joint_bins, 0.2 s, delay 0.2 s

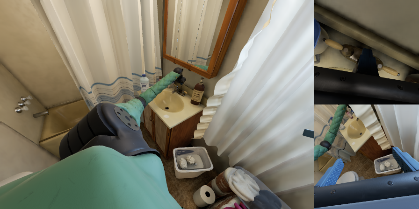R joints 43 35 -26 132 -98 78 19, 613 -52 1211, 22 82 -53, 83 -44 -33, 110. L joints 31 47 -6 70 -138 70 3, 886 785 893, 53 14 -84, 24 -97 0, 0. Torso joints 727. Camera 102 72 1495, 41 63 -66, 84 -54 0

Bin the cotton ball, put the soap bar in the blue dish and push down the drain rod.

128 128 128 128 128 128 128 255 128 128 127 127 127 127 128 1 128
